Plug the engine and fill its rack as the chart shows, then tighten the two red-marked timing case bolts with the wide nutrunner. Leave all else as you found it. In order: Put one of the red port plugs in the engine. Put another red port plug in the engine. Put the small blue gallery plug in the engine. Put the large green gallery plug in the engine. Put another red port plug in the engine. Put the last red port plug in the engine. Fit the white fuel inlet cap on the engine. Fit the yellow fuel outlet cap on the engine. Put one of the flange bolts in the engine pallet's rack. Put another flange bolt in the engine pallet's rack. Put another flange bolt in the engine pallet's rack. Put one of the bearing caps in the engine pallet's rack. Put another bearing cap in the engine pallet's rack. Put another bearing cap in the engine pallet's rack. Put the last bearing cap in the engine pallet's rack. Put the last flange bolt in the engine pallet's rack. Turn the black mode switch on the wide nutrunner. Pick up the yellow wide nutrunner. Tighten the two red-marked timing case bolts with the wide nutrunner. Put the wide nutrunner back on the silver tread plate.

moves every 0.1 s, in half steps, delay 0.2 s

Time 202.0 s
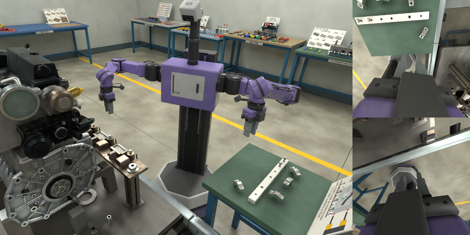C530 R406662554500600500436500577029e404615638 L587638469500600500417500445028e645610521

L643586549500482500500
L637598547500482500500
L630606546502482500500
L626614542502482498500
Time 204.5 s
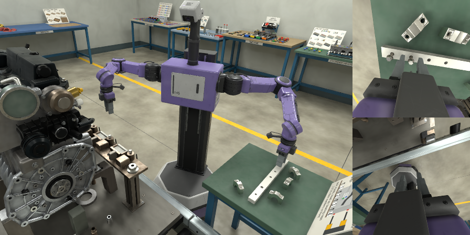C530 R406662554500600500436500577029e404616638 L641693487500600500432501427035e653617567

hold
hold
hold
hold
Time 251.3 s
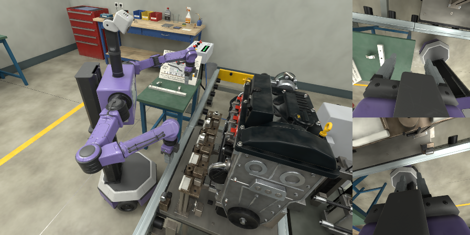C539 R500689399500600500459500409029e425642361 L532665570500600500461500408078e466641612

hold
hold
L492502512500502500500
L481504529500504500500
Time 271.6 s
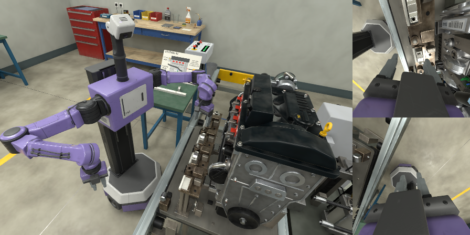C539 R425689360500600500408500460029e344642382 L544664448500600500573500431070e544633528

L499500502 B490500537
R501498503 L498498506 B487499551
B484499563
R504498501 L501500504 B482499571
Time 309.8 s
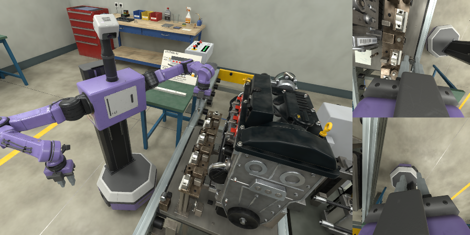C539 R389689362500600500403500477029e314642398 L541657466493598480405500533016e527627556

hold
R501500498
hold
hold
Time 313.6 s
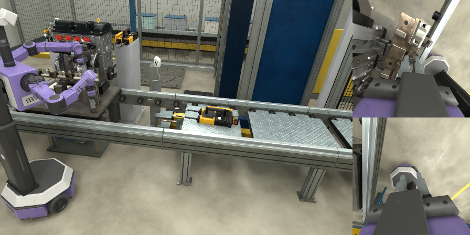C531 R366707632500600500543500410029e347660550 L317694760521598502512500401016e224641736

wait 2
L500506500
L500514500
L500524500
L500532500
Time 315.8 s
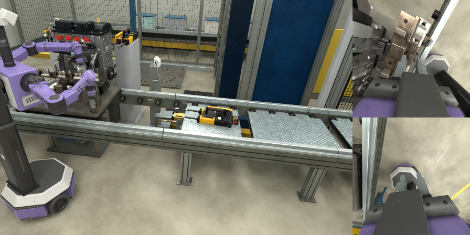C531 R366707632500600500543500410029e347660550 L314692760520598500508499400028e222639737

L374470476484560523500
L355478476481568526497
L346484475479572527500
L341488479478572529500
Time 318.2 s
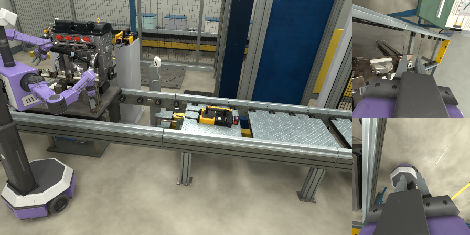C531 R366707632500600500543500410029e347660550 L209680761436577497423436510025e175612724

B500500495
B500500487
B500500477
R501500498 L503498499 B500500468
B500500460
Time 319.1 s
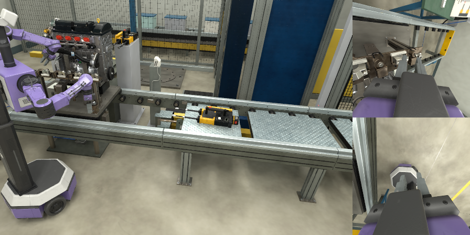C531 R366707613500600500530500405029e337660537 L230680763436577506426436521025e188612731

B500500425
L501500498 B500500421
R499500497 B500500417
B500500415
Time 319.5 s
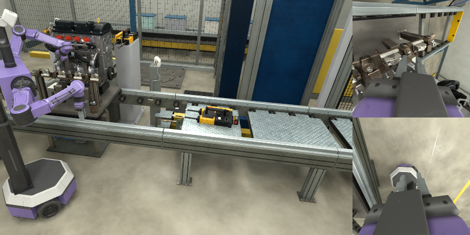C531 R360707583500600500507500400029e312660514 L263680761439577521433436538025e217612740

B500500414
L500498500 B500500414
B500500415
B500500416
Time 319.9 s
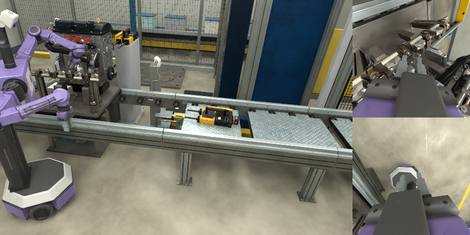C531 R347707554500600500483500402029e283661499 L296680750446577535444436553025e246612741

L500500500 B500500419
B500500423
B500500428
B500500434
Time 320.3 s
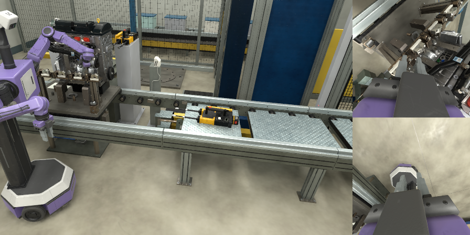C531 R327707530500600500460500408029e253661492 L324680733456577547458436565025e273612736

L499500502 B500500441
R502500501 B500500448
B500500456
L499500502 B500500465
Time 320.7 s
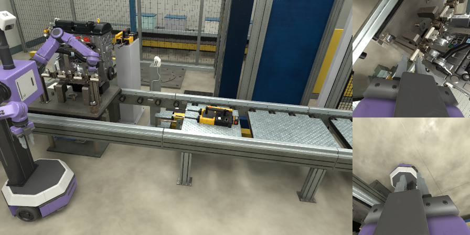C531 R312707517500600500446500416029e234661491 L340680718464577553469436570025e288612729

R501498503 B500500474
R501498503 L498500503 B500500483
R502498504 L498500503500498500500
B506500499
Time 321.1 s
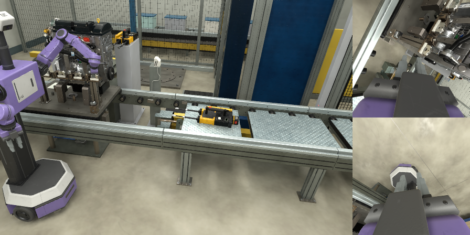C531 R301707510500600500438500421029e220661492 L348680708469577556476436573025e299612723

R502500501 B517500500
B531500500
L508504498 B544500500
B554500500
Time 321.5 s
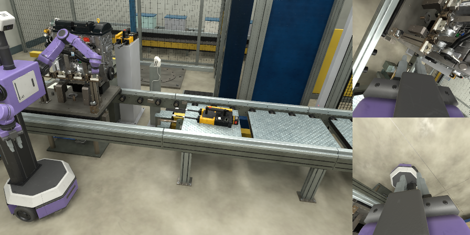C531 R304707509501600500438500422029e222660491 L352679707469577556475437573025e304612722

B561500500
B565500500
B566500500
B563500499
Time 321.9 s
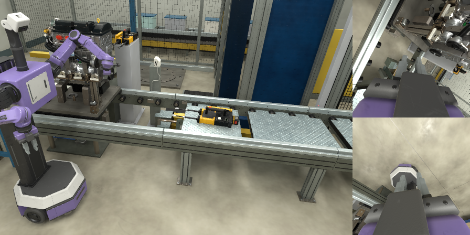C531 R327707506500600500438500422029e242660488 L375680703469577556476436573025e324612719

B557500499
B549500499
B539500500
B526500500
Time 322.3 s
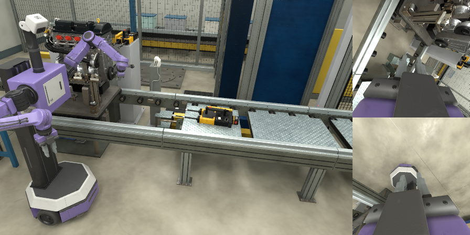C531 R355708502500600500438500422029e273660484 L403680699469576556476436573025e355612714

B512500500
hold
hold
hold
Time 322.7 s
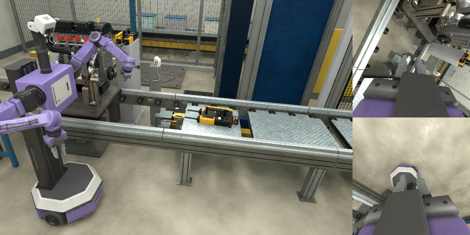C531 R361708501500600500438500422029e279660483 L410680698469576556476436573025e362612713

hold
hold
hold
hold
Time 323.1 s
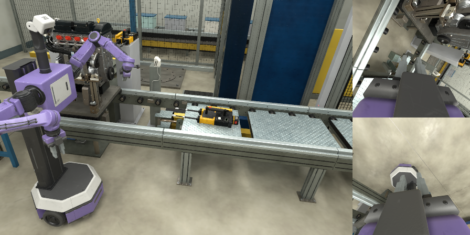C531 R361708501500600500438500422029e279660483 L410680698469576556476436573025e362612713

hold
hold
hold
B501500500
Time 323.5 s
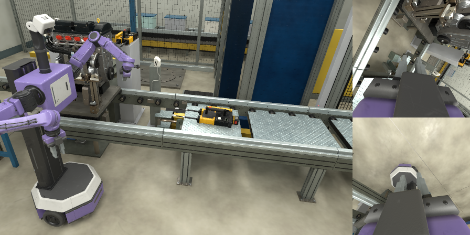C531 R361707501500600500438500422029e279660483 L409680698469577556476436573025e362612713

B504500500
B509500500
B515500501
B520500501
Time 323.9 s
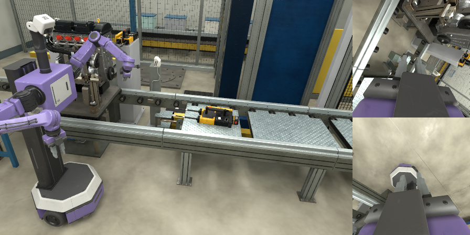C531 R362707501500600500438500422029e281660482 L411679698469577556476436573025e363612713

B525500501
B530500501
B535500501
B540500502
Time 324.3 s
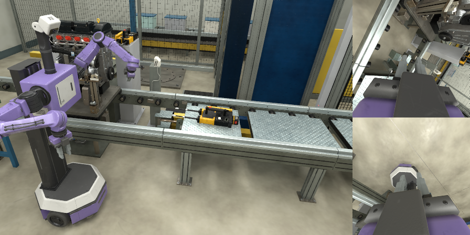C531 R371707499500600500438500422029e288660481 L419680697469577556476436573025e370612712

B544500502
B549500502
B553500502
B557500502
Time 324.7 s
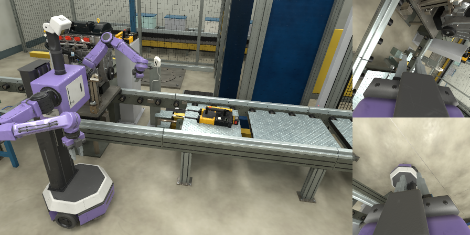C531 R388707497500600500438500421029e304660479 L435680695469577556475436573025e385612710

B560500502
B564500503
B567500503
B569500503
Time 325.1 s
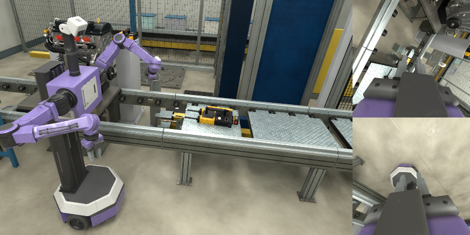C531 R416707494500600500439500421029e334660475 L462679692468577556475436573025e414612707

B571500503
B574500503
B576500503
B577500503
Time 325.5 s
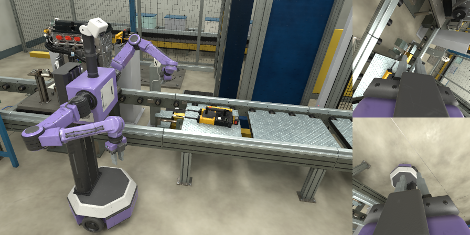C531 R446707491500600500439500421029e365660471 L490679689468577556474436573025e442612703

B578500503
B579501503
B579501503
B579500502
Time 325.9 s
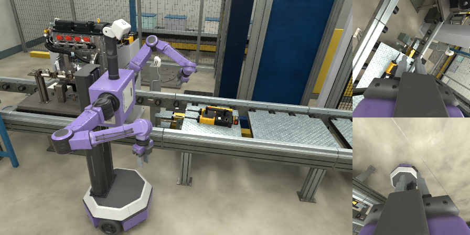C531 R475707487500600500440500420029e389660468 L518680686468577556474436573025e465612701

B578500501
B577500503
B576500504
B575500502
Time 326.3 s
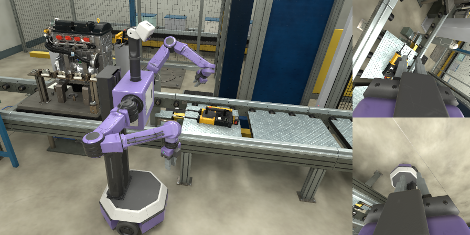C531 R512707484500600500441500420029e431660463 L553680683467576555473436572025e505612697

B573500503
B571500503
B568501503
B565501503
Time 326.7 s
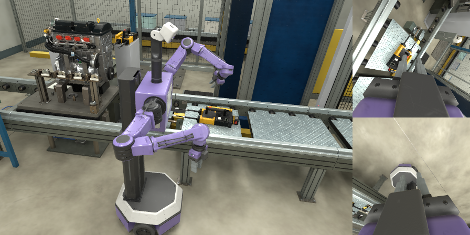C531 R543707481500600500441500419029e462660460 L583680680467577555473436572025e534612694

B562500501
B559500500
B555500501
B551500503
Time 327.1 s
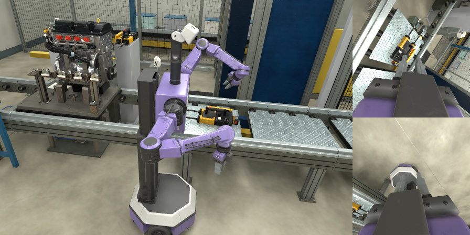C531 R570707479500600500442500419029e489660457 L608680678466577555472436572025e560612691

B547500501
B542500502
B537500502
B533500501
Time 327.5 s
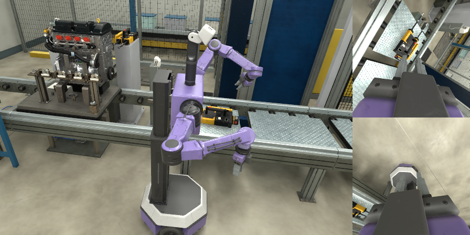C531 R590707478500600500442500419029e509660455 L628680677466576555472436572025e579612690

B528500501
B523500501
B517500501
B512500500
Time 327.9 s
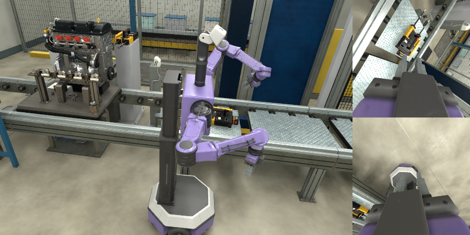C531 R603708477500600500442500418029e522660454 L639680676466576554472436572025e590612689

B507500500
B504500502
B506500508
B512500519
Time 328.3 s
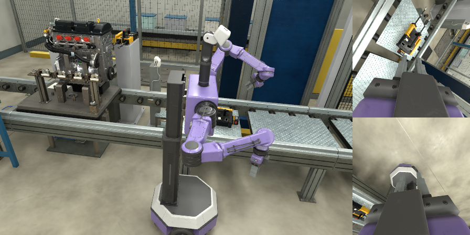C531 R606707477500600500442500418029e526660454 L643680676466576554471436572025e594612689

B520501530
R506502501 L505504503 B527501541
B533502549
R503500502 L501502503 B539502558
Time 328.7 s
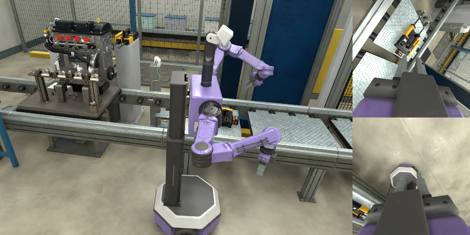C531 R618707481500600500448500415029e536660453 L642679682463577552467436570025e593612691

B544503565
B549503571
R505500503 L501502503 B552504577
B555504580
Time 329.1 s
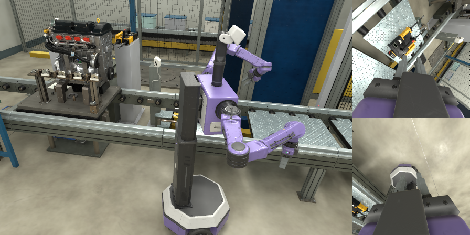C531 R657707500500600500466500406029e585660457 L640679702453577544454436562025e590612702

B557505583
B557505583
L499500502 B556505583
B555504578
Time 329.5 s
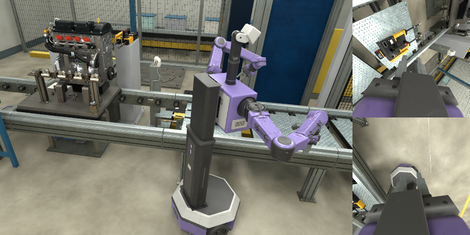C531 R698708532500600500489500401029e639660473 L632680725444576531440436549025e583612712

B553504575
B549504572
B545503567
R496498500 B540503557
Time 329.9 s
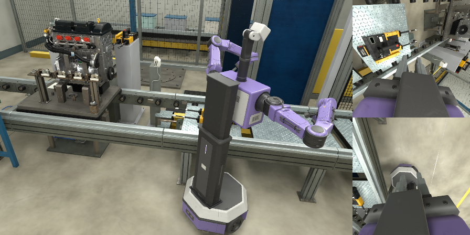C531 R728708571500600500512500401029e683660500 L621680743438576518431436534025e576612720

B534502549
L499498497 B528502541
R498498496 L499498497 B521501530
L501498498 B514501520
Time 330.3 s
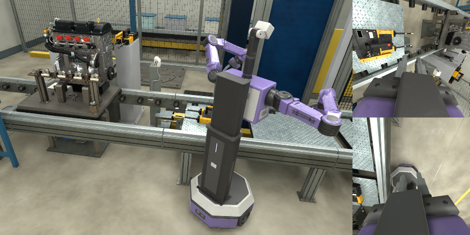C531 R741708597500600500525500403029e705660518 L612680754436577509427436525025e571612724

R499498494 B506501510
L502498497
hold
hold
